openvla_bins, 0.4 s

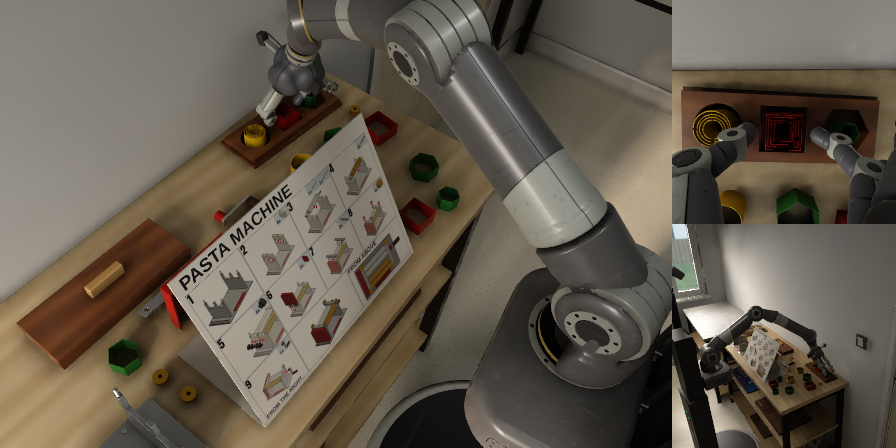R -110 -250 1274, -24 40 88, 66 -60 46, 64, tips 0 -45 176, 30 123 158, 0 43 178, -30 122 160. Base. Camera 915, 5 -61 -79

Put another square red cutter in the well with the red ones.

138 115 101 127 124 118 108 128 128 128 128 129 128 128 128 128 128 129 127 128 128 128
